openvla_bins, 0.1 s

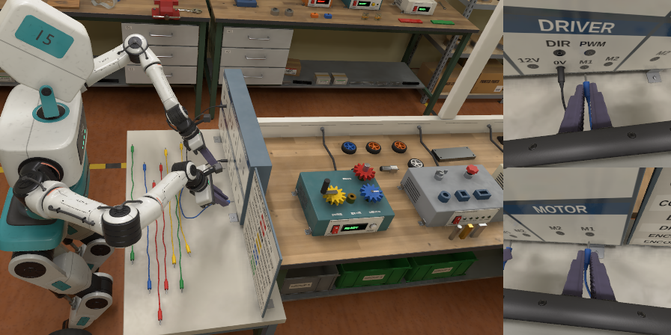R -96 116 1478, 41 40 82, 15 86 -49, 10. L -136 -4 1634, 49 70 52, 22 48 -85, 11. Base. Camera 1204, 13 -72 -68

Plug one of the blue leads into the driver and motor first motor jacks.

132 128 129 128 128 128 3 132 128 129 128 128 128 0 128 128 128
